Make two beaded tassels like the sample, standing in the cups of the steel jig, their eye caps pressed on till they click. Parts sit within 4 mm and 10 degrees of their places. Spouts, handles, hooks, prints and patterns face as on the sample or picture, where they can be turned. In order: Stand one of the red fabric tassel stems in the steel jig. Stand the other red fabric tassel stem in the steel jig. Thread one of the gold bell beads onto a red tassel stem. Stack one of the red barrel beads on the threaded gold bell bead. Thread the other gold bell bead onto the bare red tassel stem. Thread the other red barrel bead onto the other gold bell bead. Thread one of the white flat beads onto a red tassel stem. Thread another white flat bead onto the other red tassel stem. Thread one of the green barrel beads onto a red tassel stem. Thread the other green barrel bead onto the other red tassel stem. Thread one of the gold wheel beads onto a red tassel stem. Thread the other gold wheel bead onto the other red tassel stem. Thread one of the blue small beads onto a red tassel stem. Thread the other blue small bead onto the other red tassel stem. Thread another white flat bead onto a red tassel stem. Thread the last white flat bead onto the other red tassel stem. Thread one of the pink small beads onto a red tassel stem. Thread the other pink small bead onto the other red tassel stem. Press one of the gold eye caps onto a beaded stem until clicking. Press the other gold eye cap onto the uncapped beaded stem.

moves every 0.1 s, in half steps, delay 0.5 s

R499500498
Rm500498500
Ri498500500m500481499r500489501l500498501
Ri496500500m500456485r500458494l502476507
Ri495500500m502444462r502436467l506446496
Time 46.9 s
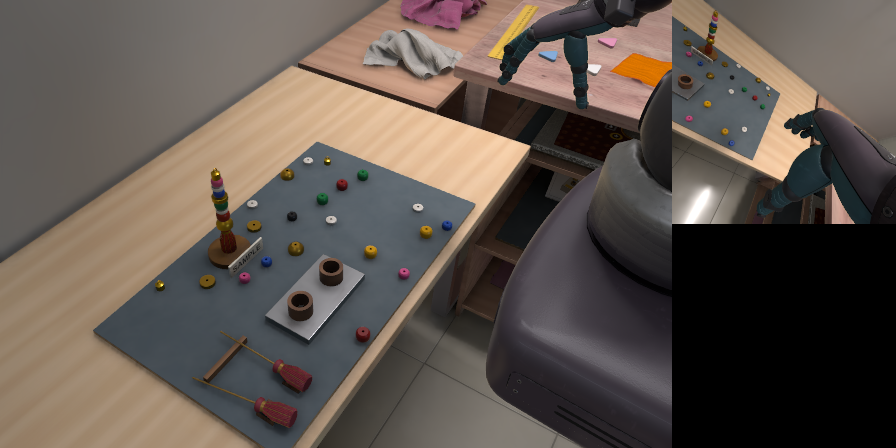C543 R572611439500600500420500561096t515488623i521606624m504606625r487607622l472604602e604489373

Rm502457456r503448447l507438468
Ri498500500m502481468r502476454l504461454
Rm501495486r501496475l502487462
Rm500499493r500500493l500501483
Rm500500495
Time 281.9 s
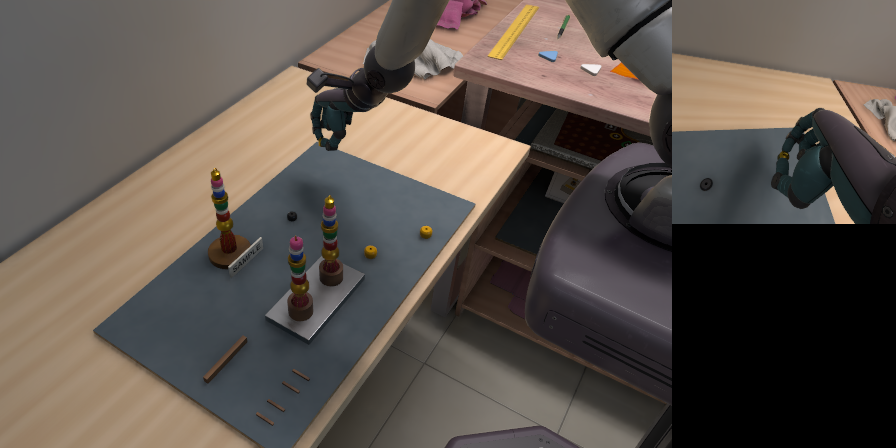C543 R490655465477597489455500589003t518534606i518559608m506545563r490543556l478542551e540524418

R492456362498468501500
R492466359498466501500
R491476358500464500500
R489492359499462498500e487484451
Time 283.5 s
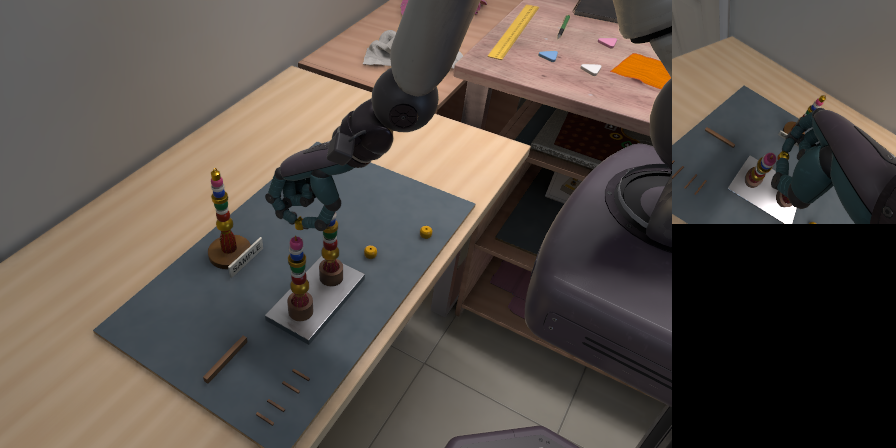C543 R485640396489597477411500546003t518534606i518559608m506545563r490543556l478542551e540506393

R495502485500508500500
R496504490
R499506496
R503510500
R503512500
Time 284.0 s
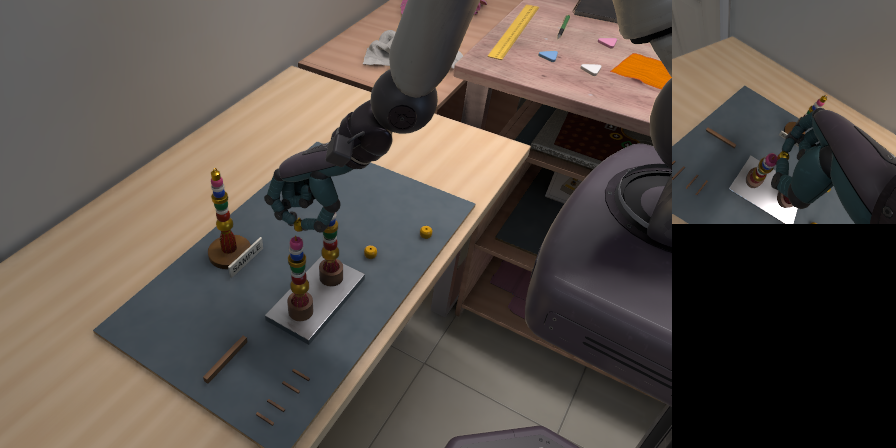C543 R484640395489597477412501547003t518534606i518559608m506545563r490543556l478542551e539506391

hold
hold
Ri501493496
hold
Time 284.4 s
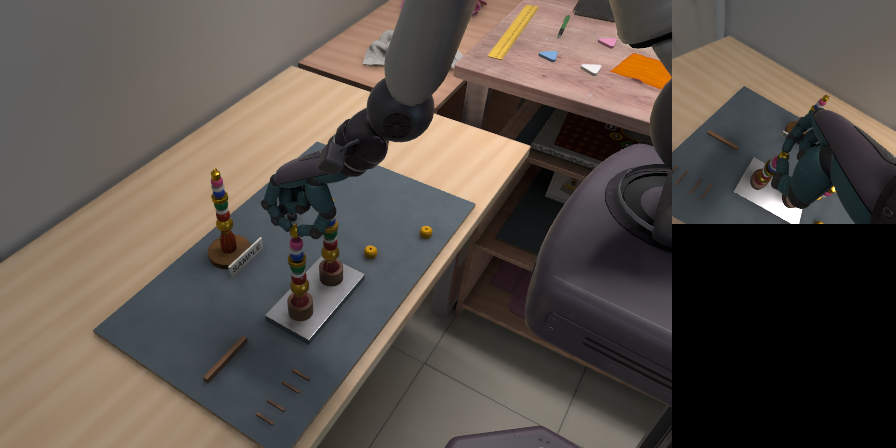C543 R483641393488597478413501549003t518534606i518559608m506545563r490543556l478542551e536507389

hold
R503502500t500508497i502491495
R503506500i502490494
R503510500t500509496
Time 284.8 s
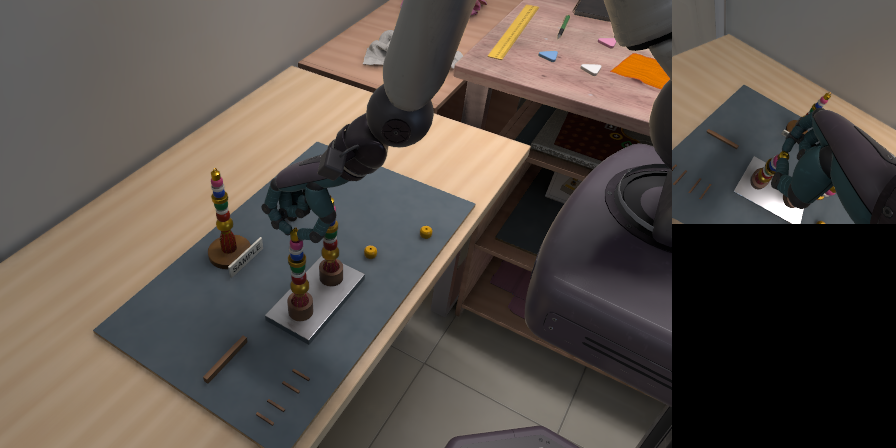C543 R483642393488597478413501549003t518534606i518558608m506545563r490543556l478542551e535508389

R503512500
R503510500
hold
hold
hold
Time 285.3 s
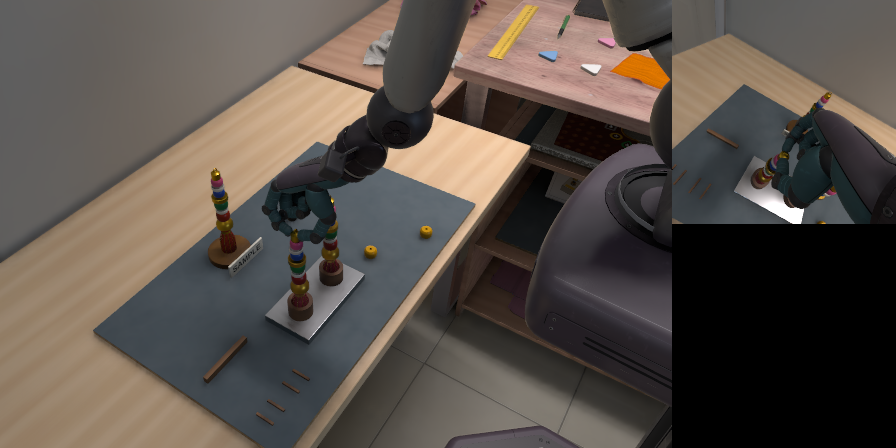C543 R483643393488597478413500549003t518534606i518558608m506545563r490543556l478542551e534508390

R504502499
R504496499
R504488499
R504482499
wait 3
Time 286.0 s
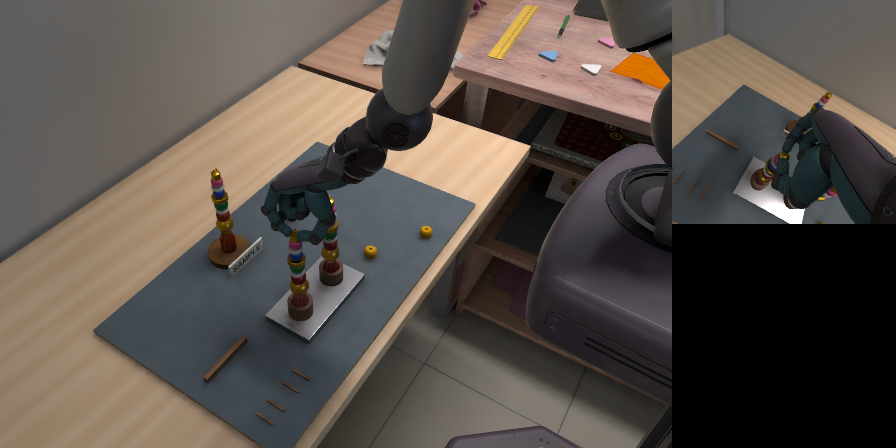C543 R483643393488597478413500549003t518534606i518558607m506545563r490543556l478542551e534508390

hold
hold
R503502500
R503508500t501507497i502492496
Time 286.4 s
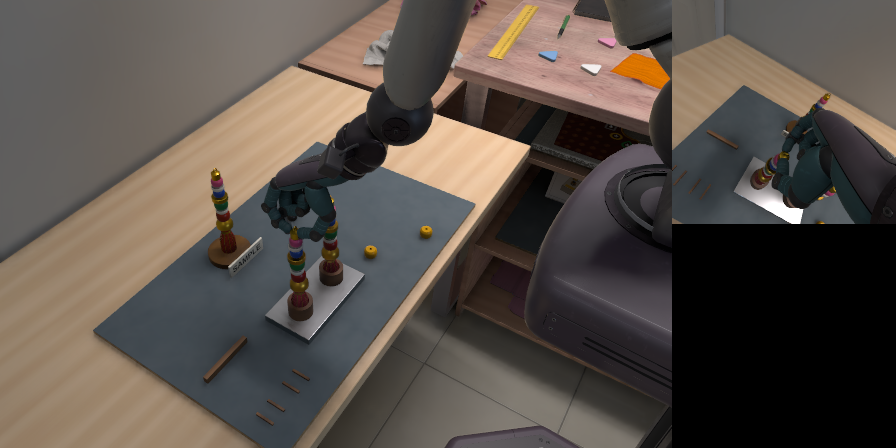C543 R483641393488597478413501549003t517534606i518558608m506545563r490543556l478542551e536507389

R503510500500498500500t500502499i500497499
Rt500499500i500501500
Rt500496500i499503499
Rt500494501i499506500
Rt500493500i499508500m500499505r500498504l500498504
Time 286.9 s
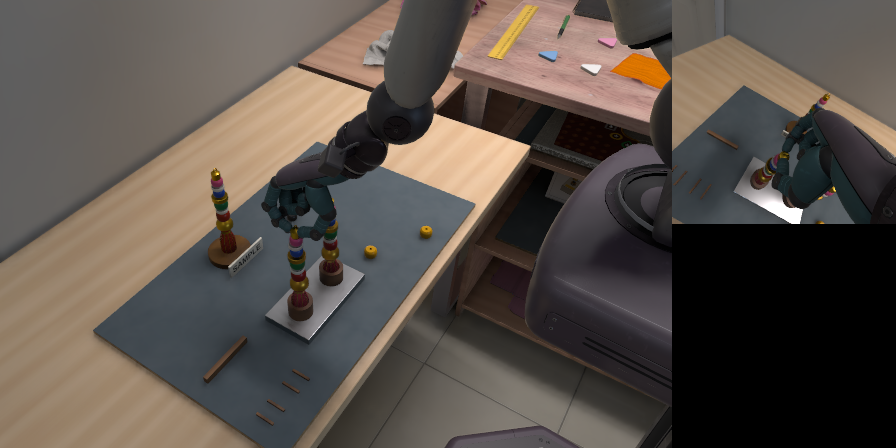C543 R483642393488597478413501549003t517534606i518558608m506545563r490543556l478542551e536507389

Rt500497500i499505500m500498507r500499503l500499503
Rm500499508r500498507l501498506
Rm500500506r500500504
R504496502500504500500m500500505r500500504l500500503
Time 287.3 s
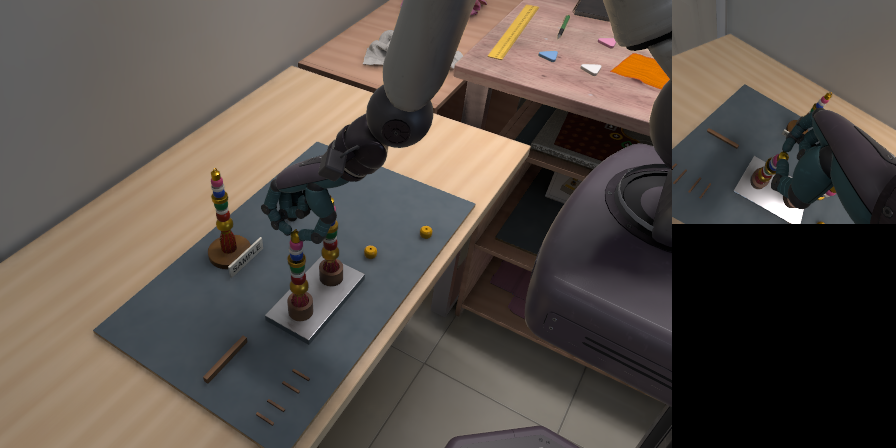C543 R483643393488597478413501549008t517531606i518561607m506545563r490543556l478542551e535508390

R505488503504508499500r500500502l500500502
R514476507507518496500r500500502l500500502
R526466509513528491500
R542464512516536488500r500500502
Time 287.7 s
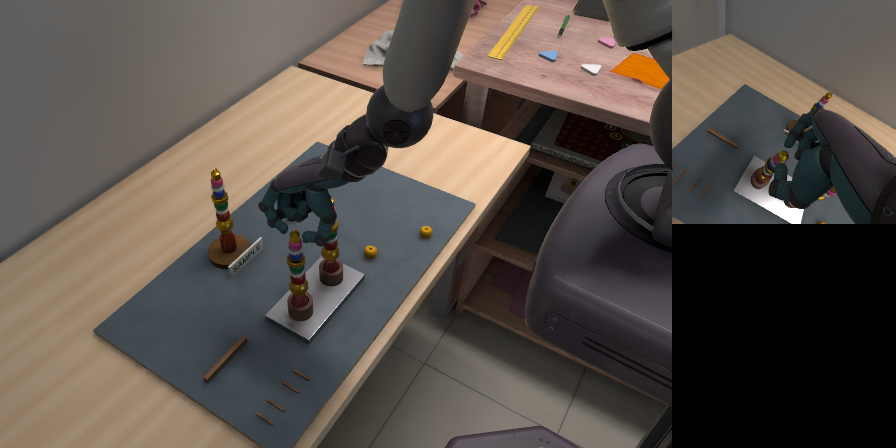C543 R483643393488597478413501549013t517527606i517566608m506543571r490541562l479539556e535508390

R557472514518542484500r500499501
R568482515518544484500r500499501
R578492517517546483500
R584502518516546481500
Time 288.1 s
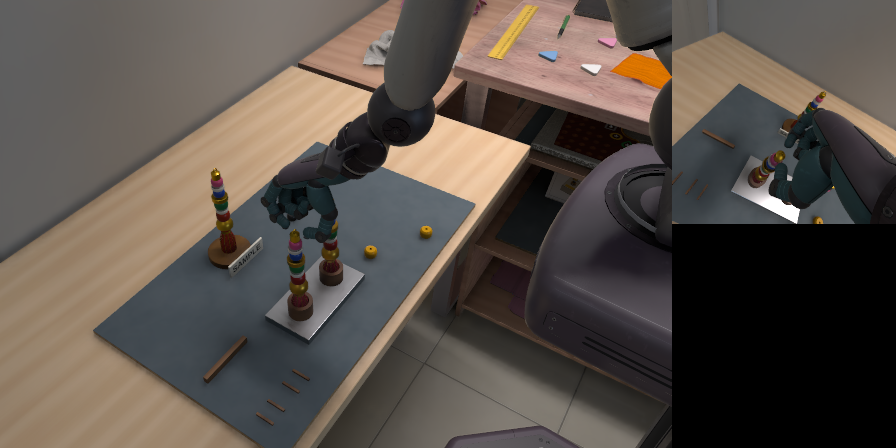C543 R484641394488597481416501554012t517527606i517566608m506543574r490541564l478539558e535506387

R588512516516546478500
R588518514516546478500
R587524512514546477500
R582526509512544477500
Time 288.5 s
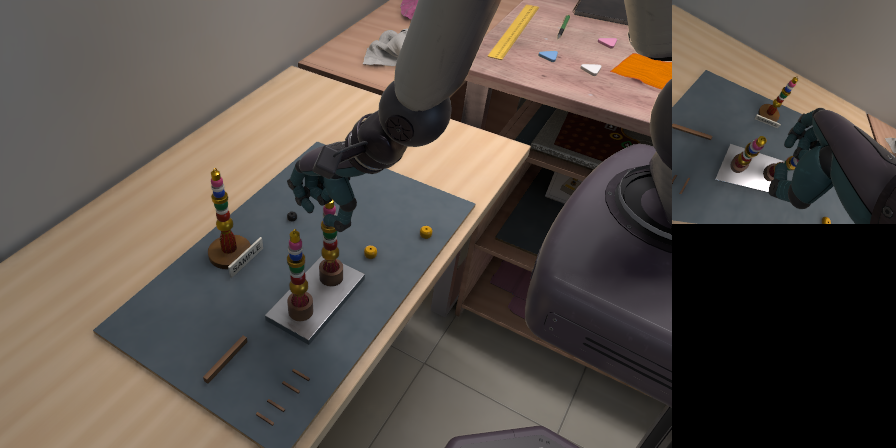C543 R495637397494600494433501574012t517527606i517566608m506543574r490540566l478539559e536501363

R572526504510544478500
R557522499507538481500e489664298
R536514496507530486500e505652334
R523508496505520490500
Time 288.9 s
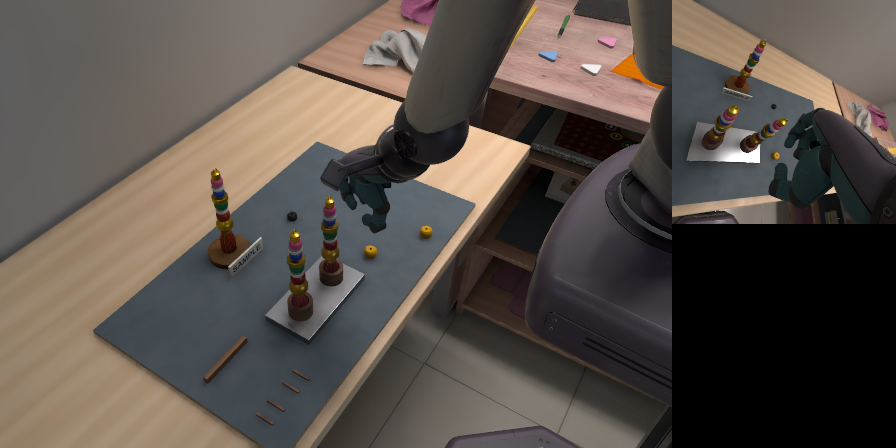C543 R510639400506600502455501589012t517527606i517566608m506543574r490540566l478539559e532507341

hold
hold
hold
hold
